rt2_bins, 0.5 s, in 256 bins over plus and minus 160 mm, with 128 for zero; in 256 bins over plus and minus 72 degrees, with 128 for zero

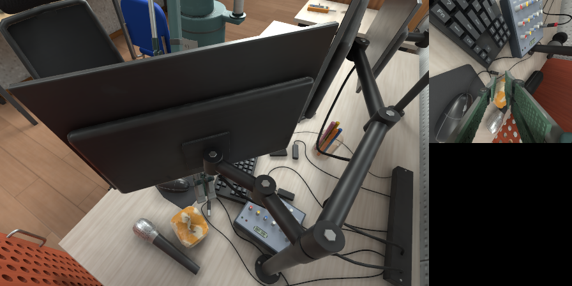R 861 570 815, 47 49 -73, 39 63 67, 23. Camera 1072 735 1424, -52 -31 -80, -51 86 0

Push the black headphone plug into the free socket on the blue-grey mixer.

0 131 126 122 95 113 194 219
